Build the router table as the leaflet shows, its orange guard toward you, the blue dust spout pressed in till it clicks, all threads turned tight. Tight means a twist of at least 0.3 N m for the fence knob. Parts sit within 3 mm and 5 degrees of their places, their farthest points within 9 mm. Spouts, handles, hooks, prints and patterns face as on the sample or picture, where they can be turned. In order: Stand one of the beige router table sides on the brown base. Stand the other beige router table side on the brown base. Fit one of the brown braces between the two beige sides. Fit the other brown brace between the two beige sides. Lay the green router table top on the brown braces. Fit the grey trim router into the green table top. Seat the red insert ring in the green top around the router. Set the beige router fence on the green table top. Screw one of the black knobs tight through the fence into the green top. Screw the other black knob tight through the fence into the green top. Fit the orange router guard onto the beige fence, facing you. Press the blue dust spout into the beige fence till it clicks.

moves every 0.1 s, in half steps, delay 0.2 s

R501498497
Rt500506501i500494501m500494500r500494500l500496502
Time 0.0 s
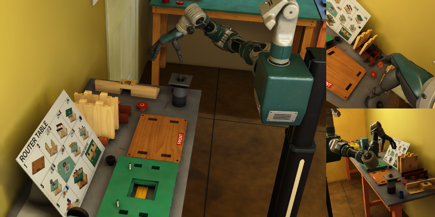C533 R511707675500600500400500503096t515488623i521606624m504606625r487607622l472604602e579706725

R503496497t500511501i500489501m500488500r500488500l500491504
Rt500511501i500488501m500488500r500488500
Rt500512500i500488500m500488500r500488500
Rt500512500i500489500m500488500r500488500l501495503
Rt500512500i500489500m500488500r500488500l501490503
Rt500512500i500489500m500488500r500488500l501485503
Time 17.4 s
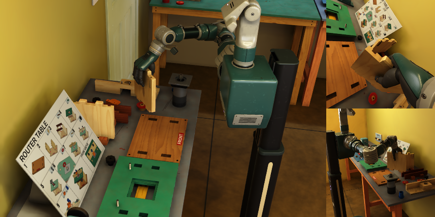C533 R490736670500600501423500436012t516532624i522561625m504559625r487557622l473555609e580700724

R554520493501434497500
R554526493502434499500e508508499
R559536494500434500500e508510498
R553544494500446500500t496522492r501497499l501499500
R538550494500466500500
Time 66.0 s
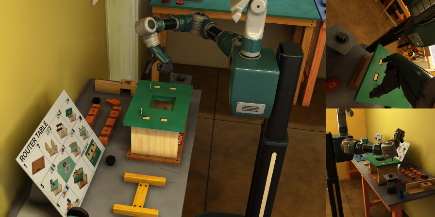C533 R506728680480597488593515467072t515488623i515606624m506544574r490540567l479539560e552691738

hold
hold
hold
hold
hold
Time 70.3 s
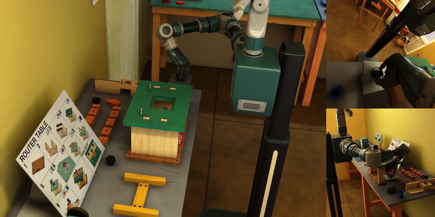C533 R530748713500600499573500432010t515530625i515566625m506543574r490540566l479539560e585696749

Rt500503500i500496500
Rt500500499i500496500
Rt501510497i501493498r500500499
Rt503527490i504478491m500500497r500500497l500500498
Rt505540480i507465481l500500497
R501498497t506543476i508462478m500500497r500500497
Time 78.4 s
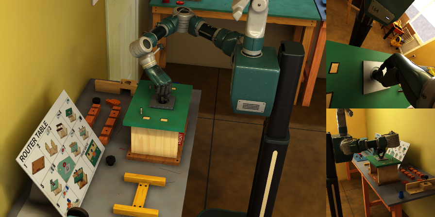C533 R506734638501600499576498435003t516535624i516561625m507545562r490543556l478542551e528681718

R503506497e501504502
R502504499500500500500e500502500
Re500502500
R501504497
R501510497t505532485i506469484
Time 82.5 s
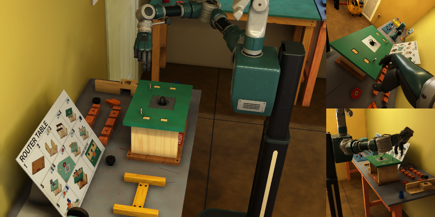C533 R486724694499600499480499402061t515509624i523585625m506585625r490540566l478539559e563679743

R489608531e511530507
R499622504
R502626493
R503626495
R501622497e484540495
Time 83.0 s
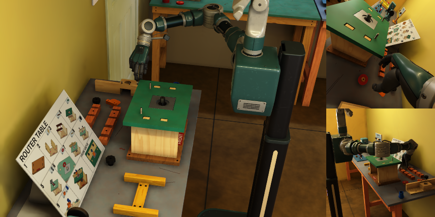C533 R484749700500600500469500405062t515509624i523585625m506585625r490540566l478539559e565688745

R501608497e483534493
R503588495e481530491
R503556497
R503526497
R501504497
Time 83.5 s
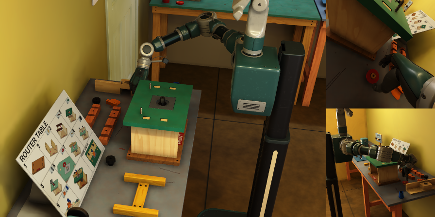C533 R484775700500600500469500405062t515509624i523585625m506585625r490540566l478539559e561696743

hold
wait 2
R502512499500502500500
R502524499
R504532499
R501528497
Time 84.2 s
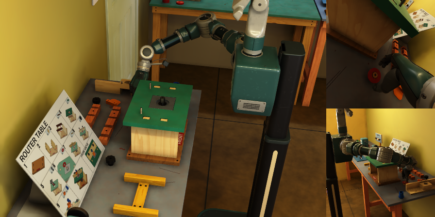C533 R484777701499600500468500405062t515509624i523585625m506585625r490540566l478539559e561698743

R502516499
hold
hold
hold
Rt500506500i501494500m500495500
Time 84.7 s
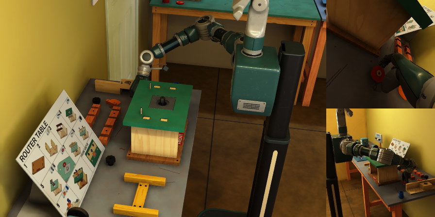C533 R484782701499600500468500405062t515509624i523585625m506585625r490540566l478539559e560700742

Rt500511500i501489500m500489500
Rt500512500i500488500m500488500
Rt500502500i500499500m500499500r500500499
Rt501508499i499498499m500499499r500500498l501500499
R501500497t501515498i499496499m500496498r500500497l501500497
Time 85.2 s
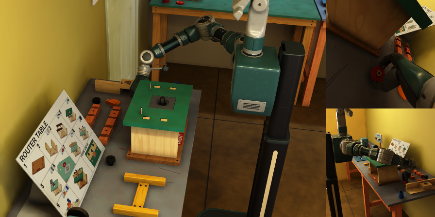C533 R484782701499600500468500405049t515514625i524578626m506578626r490540566l478539559e560700742

R501496497t501515497i499493499m500494498r500500497
R501488497t501516497i499490499m500492498r500500497l501500497
R501476497m500491498r500500497
R503468497t500515498r500500497l500500498
R503472497m500492499r500500497l500500498
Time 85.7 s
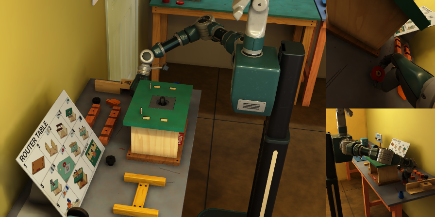C533 R484780701499600500468500405047t515517624i524578625m506578625r490540562l479540556e560699743

hold
Rt501516497i499492499r500501497l500501498
hold
hold
R501464497r499501499l500501499e501482502
R501426497e513468507
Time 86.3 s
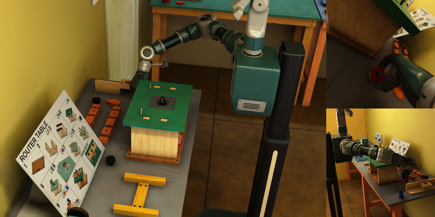C533 R484776701499600500468500405047t515516624i524577625m506578625r491541557l479541552e561698743

R501390497e518460509
R503380497r500501499l500501499e519462507
R501370497e514460504
R501370497e513460502
R503370495
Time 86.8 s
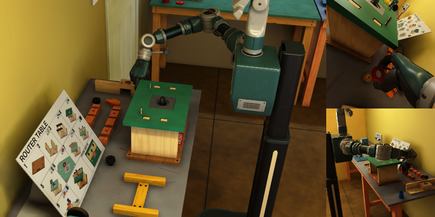C533 R484754700499600500468500405047t515516624i524578625m506578625r490542556l478542551e566688745

R507376483
R520398450
R531426413502496499500
R540456389502480499500e480476490
R544474379500464500500e463476482
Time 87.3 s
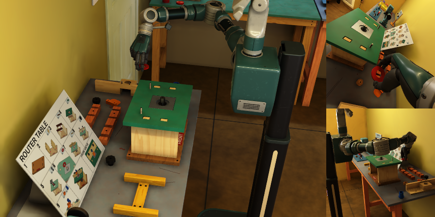C533 R487723691499600500469500405047t515516624i524578625m506578625r490542556l478542551e567680744

R545490377497452499500
R547498376497446499500
R547508378500442500500
R545512379500444500500e422492453
R545522383499446498500e423494449
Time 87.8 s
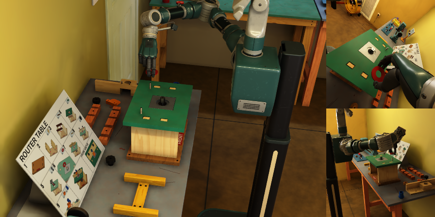C533 R497720661499600500509500400047t515516624i524578625m506578625r490542556l478542551e552676737

R540528395497454499500e429500447
R530536423498468501500
R519536454498486501500
R511524482500496500500
R505508494
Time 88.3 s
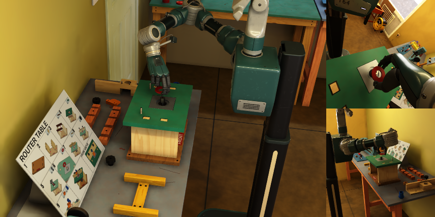C533 R505727639499600500542500409047t515516624i524578625m506578625r490542556l478542551e536676726

hold
hold
hold
R501502497498500501500
R501506497
R501508497498500501500
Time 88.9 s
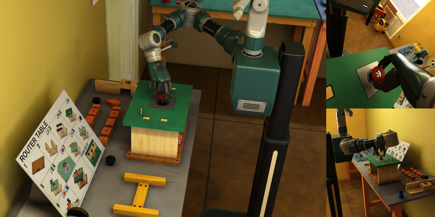C533 R506729637500600500542500409047t515516624i524578625m506578625r490542556l478542551e536677726

R501510497
R501510497
R501510497
R501508497
R501508497
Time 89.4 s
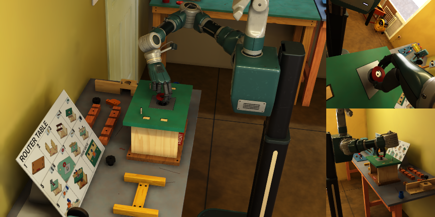C533 R506732637499600498542499409047t515516624i524578625m506578625r490542556l478542551e536678726

hold
R501504497
hold
hold
R501508497
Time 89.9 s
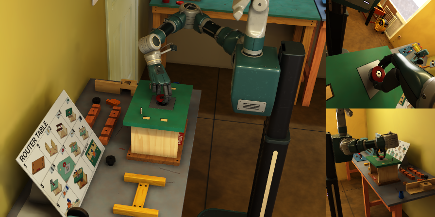C533 R506733638499600498542499409047t515516624i524577625m506578625r490542556l478542551e536679726

R501514497
R501518497
R501516497
R503510497
hold
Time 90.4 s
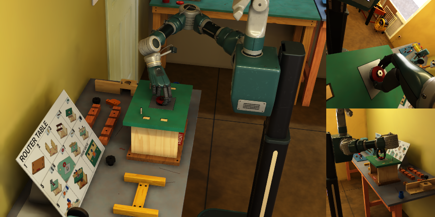C533 R505736638499600498542499409047t515516624i524577625m506578625r490542556l478542551e536681726

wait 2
Rt500508499i500496500m500496499
Rt501500500i500500501m500499500
R501498497t500499500i500501500m500501500
R501496497t500499500i500502500m500502500
R501486497t500499500i500502499m500503500
R502474499502500499500t500498500i500503500m500503500e501484497
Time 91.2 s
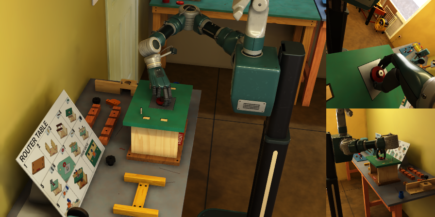C533 R506736637499600498542499409050t515514624i524579626m506579625r490542556l478542551e536681726

R502478499t500496500i500504500m500504500r500500503l501498502e501484497
Rr500499504l500499502
Rt500498500r500497505l500499504
Rr500499506l500499503
Rl501497504
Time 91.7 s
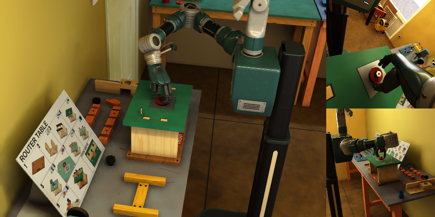C533 R506732638500600499542499409059t515510624i524583625m506583625r490541560l478541553e536678726

Rr500501503l501498503
Rt500507500i500494500m500494500r500500502l501500504
Rt500512500i500489500m500489500r500500502
Rt500512500i500488500m500488500
Rt500510500m500493500
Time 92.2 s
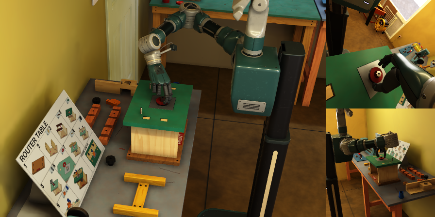C533 R506733638500600499542499409052t515513624i524580626m506580625r490540565l479539559e536678726

Rt500503500i499498500m500498500r500500499
Rt500499500i500498500m500498500r500499500
Rt500502500i500497500m500497500
Rt500505499i500497499m500497499r500500499l500500499
Rt500501500i500498500m500498500r500501500l500499500
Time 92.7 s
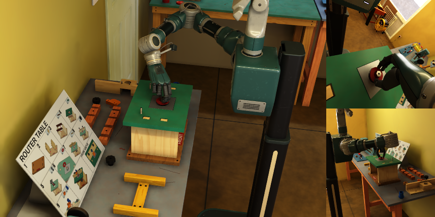C533 R506733638500600499542499409032t515523624i524569626m506570625r490540566l479539560e536678726

Rt500501500i500498500m500499500
R502502499t500506499i499496499m500496499r500500499l500500499
R502508499t500501500i500499500m500499500r499500500l500501500
R502512499i500502500m500501500r500500501
R501514497t500497501r500500501l500500501
R501514497
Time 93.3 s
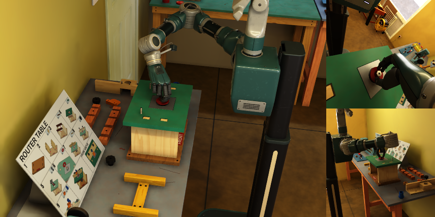C533 R506734638500600499542499409023t515528624i523566625m506566625r490540565l479539559e536679726

R501512497t500498501i500501501
R501512497i500501501
R501510497
R501512497
R501514497t500499500
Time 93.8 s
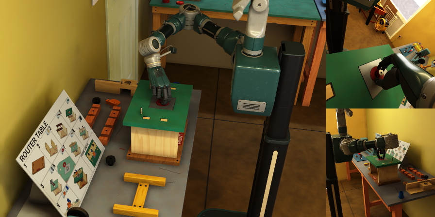C533 R506736638500600499542499409027t515526625i524568626m506568625r490540566l478539560e536680726

R501516497
hold
Ri500501500
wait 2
R501484497t500493500i500508500m500506500
R501456497t500486500i500515500m500511501e507478502
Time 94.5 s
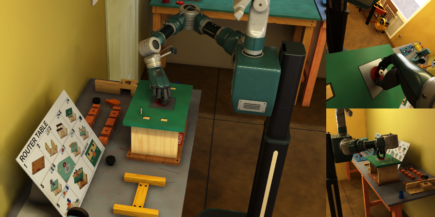C533 R506736638499600500542500409028t515526624i524568625m506568625r490540566l478539560e535680726

R501440497t500482500i500518500m500516501e509472503
R506448498t500483500i500516500m500517500e509474503
R505468496t500484500i500515500m500518500e505488503
Rt500484500i500515500m500517500
R501500497500500500500t500485498i500512499m500516499
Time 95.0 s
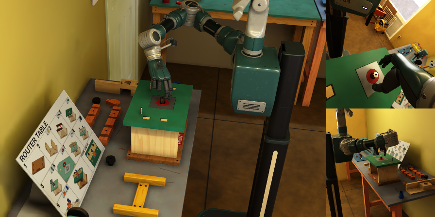C533 R506726638499600499542499409078t515500625i524594626m506593626r490540566l478539560e537675726

Ri500508499m500510499
Ri500505499
hold
Ri498501500m499489501
Rt500499500i495501499m498462491
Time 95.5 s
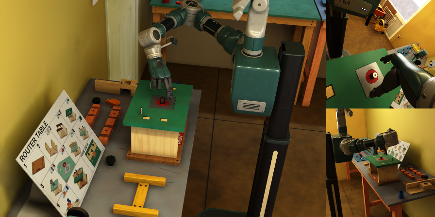C533 R506726638499600499542499409096t515489623i524605624m506606625r490540566l478539560e537675726

Ri493501499m499444468
Ri493500499m501454453
Ri496500500m501478461
hold
Rm501499494
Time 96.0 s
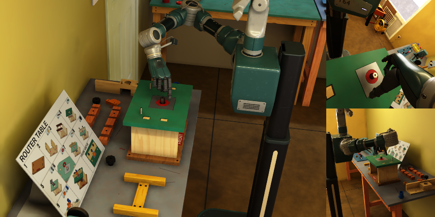C533 R506726638499600499542499409073t515487623i515606623m506545581r490540566l478539560e537675726

hold
R497496505500502500500t500508502i500496502m500500499
R489492526500508500500i500495502m500500499
R479492553501520502500t500507501
R471500574501542502500t500501500i500496501
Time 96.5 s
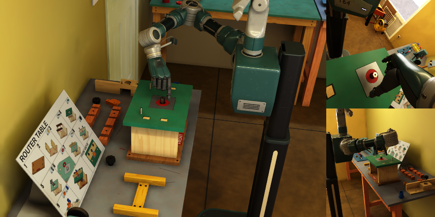C533 R505725640500600499540499408065t515493624i515602625m506544575r490540566l478539560e538676727

R467506582500562500500t500505501i500492502m500500499r500500499l500500499e576504556
R470512577500572500500t500501500i500497500m500499500r500500499e579502550
R472512565500574500500t500506501i500496501m500500499e577498543
R475514560502576499500t500498499i500503499m500500501r500500501l501500500
R475512560502576499500i500502499r500500501
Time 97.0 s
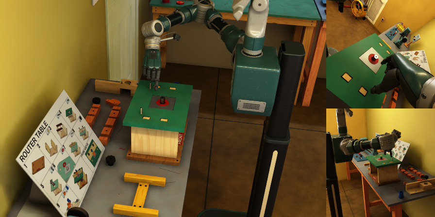C533 R497727660499600499490499401057t515498625i515596626m506543574r490540565l478539559e556676739

R475514560501576502500
R475516560501576502500
R475516560500576500500
R475516560500576500500e537496509
R475518560500576500500e527496506
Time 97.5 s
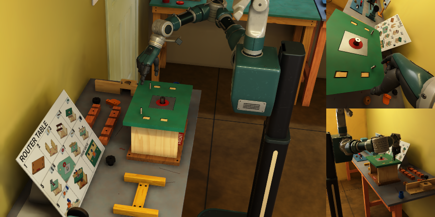C533 R490731676499600500430499429060t515496624i515598625m506544575r490540566l479539559e570678745

R475516560500576500500
R475518560502576499500
R475520560502576499500
R475522560502576499500
R475522560501576502500
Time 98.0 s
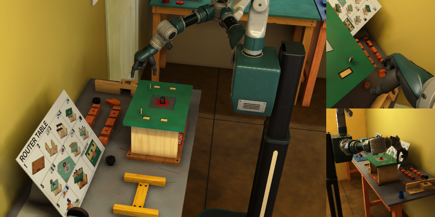C533 R484736693500600500401500487060t515496624i515598625m506544575r490540566l479539559e573678746

R475522560501576502500e469494489
R476522558500576500500
R474522558502576499500
R476524558502576499500
R475524560500576500500
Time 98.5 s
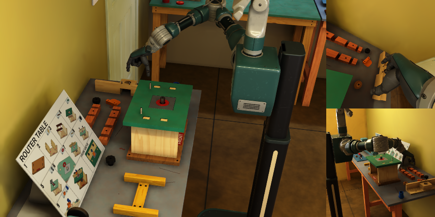C533 R477742710500600501418499557060t515496624i515598625m506544575r490540566l479539559e565677744

R476526558500576500500e443498474
R476528558500576500500
R476528556502576499500
R478530557500576500500
R477534560500574500500e440518464
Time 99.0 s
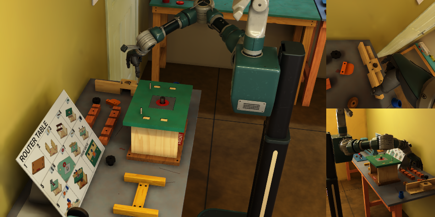C533 R471749724500600500465500594060t515496624i515598625m506544575r490540566l479539559e551678737

R474544565500570500500
R473552561502560499500
R483554545502538499500
R490542528501518502500
R497520511
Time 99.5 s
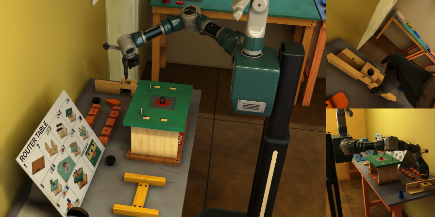C533 R465761740501600500520500598060t515496624i515598625m506544575r490540566l479539559e538686729

hold
hold
R501498497
R501510497
R501534496502498499500
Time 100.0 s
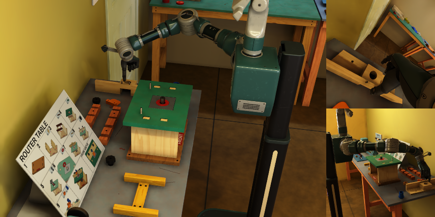C533 R464763741500600500522500598060t515496624i515598625m506544575r490540566l479539559e537687728

R499554492
R500560494
R501548497e486526488
R504526499e491514492
Re494504495
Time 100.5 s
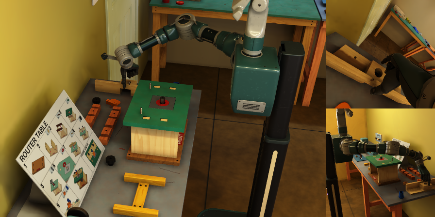C533 R464775741501600501521499598060t515496624i515598625m506544575r490540566l479539559e534694726

hold
hold
Rt500506500i500495500
Rt500511500i500489500
Rt500513500i500488500
Rt500508500i500499500
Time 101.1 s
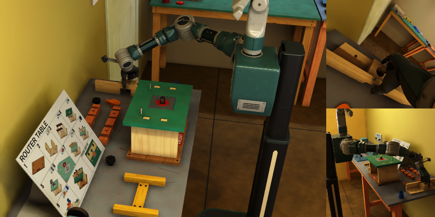C533 R464776741500600501521499598052t515501624i515592625m506544575r490540566l479539559e534694726

Ri500494501m500500499r500500499
Rt501514501i501486501m500500497r500500497l500500498
Rt501519500i501478500
Rm500500497r500500497l501500497
R501488497t501521499m500500497r500500497
R503466497500498500500m500500497r500500497l501500498
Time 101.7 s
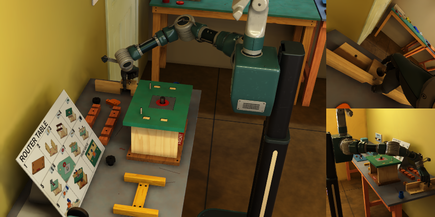C533 R464776741500600501521499598049t515503624i515591626m506544572r490540564l479539557e534694726

R504432492500494500500m500500497r500500497l500500498
R505396484500486500500
R510374472500474500500t500520499m500500497r500500497l500500498e533434523
R514370458500462500500
R520378443500454500500m500500497r500501498l500501498
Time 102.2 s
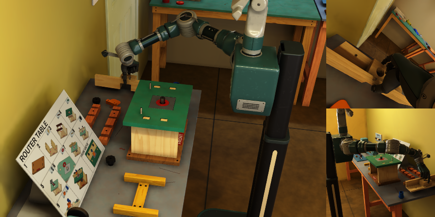C533 R465762739501600501514499599049t516504624i515591626m506544568r490540560l479539554e539684730

R524392430500452500500
R526402418500450500500m500501498r499501499l500501499e538456515
R530410409499450498500e533460511
R531418400499450498500t500520499m500501498r500501499l500501499e528466508
R534430395499450498500e520470502
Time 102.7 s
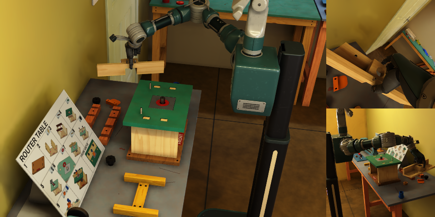C533 R470735723500600501473499596049t515504624i515591626m506544564r490541557l479541552e551671735

R536440390498450501500e514472498
R538448387498450501500r499501499e510476497
R538454383497450499500e499476490
R538460381499448498500e491476484
R539466378499448498500e486476481
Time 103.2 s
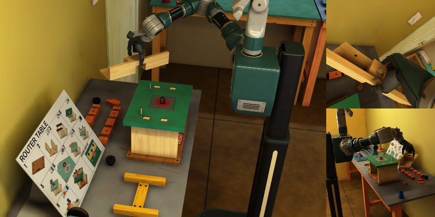C533 R479719693500600501431499572049t515504624i515591626m506545562r490542556l478541551e553664734

R540472380499450498500e481480479
R541478378497450499500e477480474
R541484378498450501500e471480467
R541492378498456501500e463480462
R538502383499466498500e453480452
